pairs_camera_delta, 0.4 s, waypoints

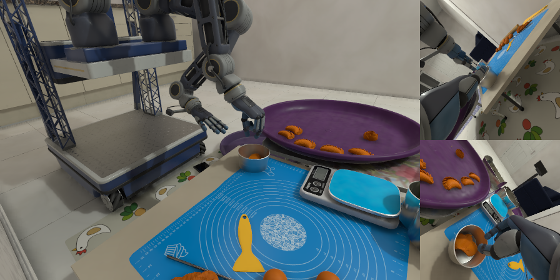R 126 -18 650, 4 89 45, 82 23 -52, 5, tips 12 27 105, 13 52 105, 5 37 63, -9 34 56. L -8 -11 795, 27 95 17, -59 3 81, 22, tips 47 -87 63, 22 -118 85, 3 -126 90, -15 -122 82. Camera 391, -5 -89 -45

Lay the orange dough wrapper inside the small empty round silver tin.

R: position x=-10 y=-43 z=-15 rotation rx=+0.0 ry=-0.1 rz=+0.1 grip=+1 thumb thumb_x=+0 thumb_y=+0 thumb_z=+0 index index_x=+0 index_y=+0 index_z=+0 middle middle_x=+0 middle_y=+0 middle_z=-1 ring ring_x=+0 ring_y=-1 ring_z=+0 | L: position x=+0 y=+0 z=+0 rotation rx=+0.4 ry=+0.1 rz=-0.3 grip=-1 thumb thumb_x=+0 thumb_y=+0 thumb_z=+0 index index_x=+1 index_y=-2 index_z=-3 middle middle_x=+0 middle_y=-3 middle_z=-4 ring ring_x=+0 ring_y=+0 ring_z=+0
